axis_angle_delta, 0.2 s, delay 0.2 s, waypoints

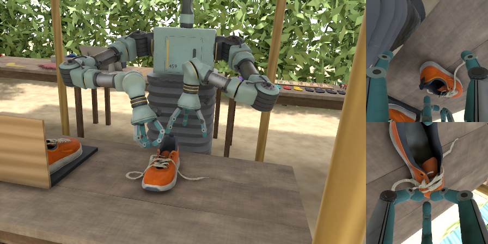R 491 -52 108, 27 34 -90, 78 47 42, 15, tips 0 -15 132, 13 8 132, -13 7 132. L 330 53 128, 5 -7 -100, 34 94 -4, 142, tips 0 83 146, 71 -41 147, -71 -41 147. Base. Camera 1448 172 535, -94 -11 -32, -13 99 5

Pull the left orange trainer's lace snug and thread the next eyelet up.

right position: 0.4 -0.2 2.0; rotation: -0.74 0.63 0.22 0.1; gripper: 1.5; thumb: 0.0 -0.1 0.0; index: 0.0 0.0 0.0; middle: 0.0 0.0 0.0
left position: 0.1 0.0 0.0; thumb: 0.0 0.0 0.0; index: 0.0 0.0 0.0; middle: -0.1 0.0 0.0
base: 0.0 0.0 0.0
